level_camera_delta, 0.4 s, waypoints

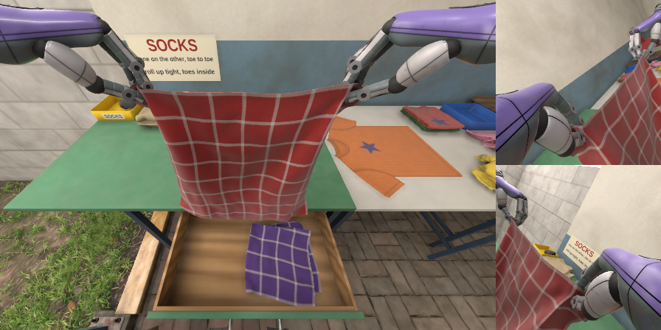R 157 117 246, -37 90 24, -56 -43 71, 0, tips 17 48 122, 22 56 126, 4 53 125, -13 49 122. L -162 117 249, 38 89 24, -56 43 -71, 0, tips 15 -46 122, 22 -55 126, 3 -49 124, -12 -47 122. Base. Head 0 48. Camera 1282, 0 74 67, 100 0 0

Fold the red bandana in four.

R502521548504503501500t502519490i498483493m500494497r500500500 L502520547504497499500t505471483i497524488m502507496r500499500 B500500500 E500499
